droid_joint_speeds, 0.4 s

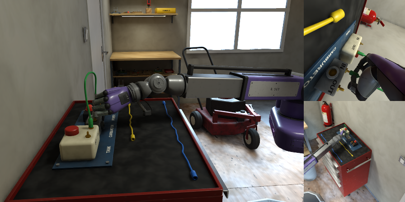R joints -39 96 215 24 -20 -100, 758 574 81, 94 15 -31, -13 99 7, 0, tips 19 37 104, 19 57 103, 7 32 70, -8 28 64, -17 31 57. Torso joints 536. Camera 334 1229 363, 30 -90 -31, -95 -32 -1

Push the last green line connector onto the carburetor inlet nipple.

[-0.01, -0.02, 0.001, -0.04, 0.00, 0.01, 1.00, 0.000, 0.000, 0.000, 0.000, 0.000, 0.000, 0.000, 0.000, 0.000, 0.000, 0.000, 0.000, 0.000, 0.000, 0.000, 0.000]
